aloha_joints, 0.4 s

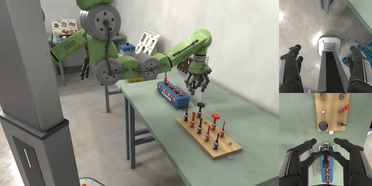R joints 31 2 71 40 120 147 -52, 486 -443 162, -1 -1 -100, -78 62 0, 45, tips 18 -31 147, 18 30 147, -18 12 142, -18 -13 142. L joints -27 -65 95 86 112 157 -131, 307 83 167, 0 0 -100, 0 -100 0, 126, tips 18 74 147, 18 -74 147, -18 -74 147, -18 74 147. Torso joints 751. Base. Camera -438 -663 588, 77 46 -44, 52 -86 0
[-0.469, -1.130, 1.650, 1.506, 1.956, 2.740, -2.287, 1.00, 0.018, 0.074, 0.147, 0.018, -0.074, 0.147, -0.018, -0.074, 0.147, -0.018, 0.074, 0.147, 0.540, 0.033, 1.231, 0.696, 2.095, 2.566, -0.906, 0.36, 0.018, -0.031, 0.147, 0.018, 0.030, 0.147, -0.018, 0.012, 0.142, -0.018, -0.013, 0.142, 0.751, 0.000, 0.000, 0.000]

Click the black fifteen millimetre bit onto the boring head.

[-0.469, -1.131, 1.650, 1.507, 1.957, 2.740, -2.287, 1.00, 0.018, 0.074, 0.147, 0.018, -0.074, 0.147, -0.018, -0.074, 0.147, -0.018, 0.074, 0.147, 0.337, 0.151, 1.096, 0.712, 2.106, 2.562, -0.698, 0.36, 0.018, -0.031, 0.147, 0.018, 0.030, 0.147, -0.018, -0.001, 0.135, -0.018, 0.001, 0.136, 0.751, 0.000, 0.000, 0.000]
